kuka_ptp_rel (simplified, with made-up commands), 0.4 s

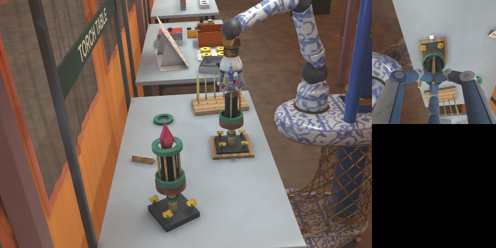R joints -10 12 17 95 -5 74 65, 448 169 304, 0 -2 -100, 80 -60 2, 3, tips 0 -10 132, 7 4 132, -9 5 132. Torso joints 529. Base. Camera 618 1648 985, 1 -87 -49, -100 2 -6

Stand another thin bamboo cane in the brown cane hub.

PTP_REL {A1 -0.09, A2 0.39, A3 -0.08, A4 1.83, A5 -0.17, A6 -2.21, A7 0.22}
GRIP(0.0)
